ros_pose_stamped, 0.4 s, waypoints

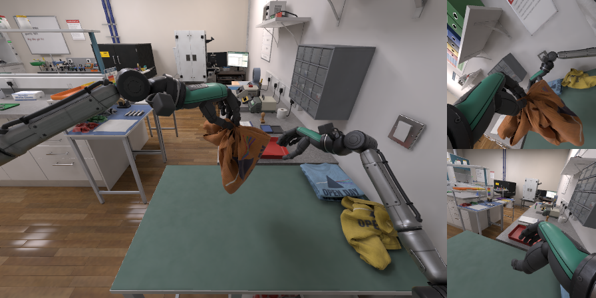R 633 -208 1120, 25 59 -77, 94 6 34, 49, tips 15 15 124, 21 79 125, 4 79 126, -12 80 122, -28 82 109. L 504 -19 1271, 26 -47 -84, -39 75 -54, 1, tips 14 -42 123, 20 -58 126, 5 -59 125, -12 -53 122, -28 -54 109. Base. Head 0 30. Camera 102 0 1447, 85 0 -52, 0 -100 0
right_pose: {position: {x: 0.6332, y: -0.2080, z: 1.1195}, orientation: {x: -0.605, y: -0.721, z: -0.323, w: 0.099}}
right_gripper: {position: 0.0494}
right_thumb: {thumb_x: 0.0147, thumb_y: 0.0147, thumb_z: 0.1243}
right_index: {index_x: 0.0212, index_y: 0.0791, index_z: 0.1253}
right_middle: {middle_x: 0.0039, middle_y: 0.0791, middle_z: 0.1256}
right_ring: {ring_x: -0.0122, ring_y: 0.0801, ring_z: 0.1219}
right_little: {little_x: -0.0275, little_y: 0.0815, little_z: 0.1095}
left_pose: {position: {x: 0.5044, y: -0.0188, z: 1.2710}, orientation: {x: -0.230, y: 0.932, z: -0.270, w: 0.071}}
left_gripper: {position: 0.0007}
left_thumb: {thumb_x: 0.0145, thumb_y: -0.0424, thumb_z: 0.1227}
left_index: {index_x: 0.0199, index_y: -0.0576, index_z: 0.1258}
left_middle: {middle_x: 0.0047, middle_y: -0.0585, middle_z: 0.1248}
left_ring: {ring_x: -0.0123, ring_y: -0.0525, ring_z: 0.1221}
left_little: {little_x: -0.0280, little_y: -0.0545, little_z: 0.1092}
base: {forward: 0.0000, left: 0.0000, turn_left: 0.000}
head: {pan: 0.000, tilt: 0.525}

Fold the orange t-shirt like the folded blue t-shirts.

right_pose: {position: {x: 0.6195, y: -0.1999, z: 1.1545}, orientation: {x: -0.623, y: -0.644, z: -0.400, w: 0.192}}
right_gripper: {position: 0.0495}
right_thumb: {thumb_x: 0.0148, thumb_y: 0.0144, thumb_z: 0.1243}
right_index: {index_x: 0.0212, index_y: 0.0789, index_z: 0.1254}
right_middle: {middle_x: 0.0039, middle_y: 0.0792, middle_z: 0.1256}
right_ring: {ring_x: -0.0122, ring_y: 0.0803, ring_z: 0.1219}
right_little: {little_x: -0.0275, little_y: 0.0817, little_z: 0.1095}
left_pose: {position: {x: 0.4922, y: -0.0167, z: 1.2678}, orientation: {x: -0.161, y: 0.948, z: -0.269, w: 0.049}}
left_gripper: {position: 0.0000}
left_thumb: {thumb_x: 0.0181, thumb_y: -0.0617, thumb_z: 0.1141}
left_index: {index_x: 0.0200, index_y: -0.0430, index_z: 0.1204}
left_middle: {middle_x: 0.0048, middle_y: -0.0521, middle_z: 0.1219}
left_ring: {ring_x: -0.0123, ring_y: -0.0529, ring_z: 0.1219}
left_little: {little_x: -0.0280, little_y: -0.0544, little_z: 0.1092}
base: {forward: 0.0001, left: -0.0001, turn_left: 0.000}
